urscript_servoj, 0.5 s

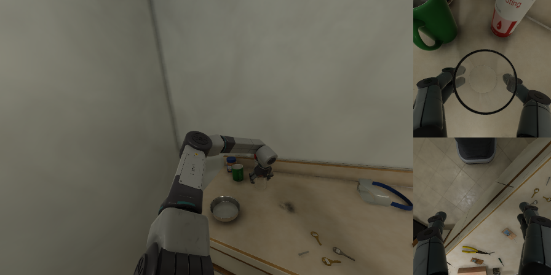R joints 120 15 -84 98 113 -98 -4, 488 49 249, 0 0 -100, 0 100 0, 126, tips 0 -75 146, 12 74 147, -12 74 147. L joints -28 116 10 71 -90 59 -18, 553 732 57, 14 48 -87, 96 -29 0, 69, tips 0 47 146, 12 -38 147, -12 -40 147. Torso joints 237. Camera 102 93 551, 24 94 -25, 95 -27 -13
servoj([2.1017, 0.2548, -1.4689, 1.7094, 1.9801, -1.7081, -0.0683]) # right
rq_move(0) # right
set_thumb([0.000, -0.075, 0.146]) # right
set_index([0.012, 0.074, 0.147]) # right
set_middle([-0.012, 0.074, 0.147]) # right
servoj([-0.4877, 2.0187, 0.1713, 1.2335, -1.5642, 1.0321, -0.3115]) # left
rq_move(115) # left
set_thumb([0.000, 0.047, 0.146]) # left
set_index([0.012, -0.038, 0.147]) # left
set_middle([-0.012, -0.040, 0.147]) # left
set_torso([0.237])

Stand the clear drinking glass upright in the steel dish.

servoj([2.1021, 0.2569, -1.4684, 1.7125, 1.9806, -1.7077, -0.0672]) # right
servoj([-0.4190, 2.0223, 0.1584, 1.2386, -1.5599, 1.0815, -0.3377]) # left
rq_move(149) # left
set_thumb([0.000, 0.022, 0.143]) # left
set_index([0.012, -0.019, 0.144]) # left
set_middle([-0.012, -0.020, 0.144]) # left
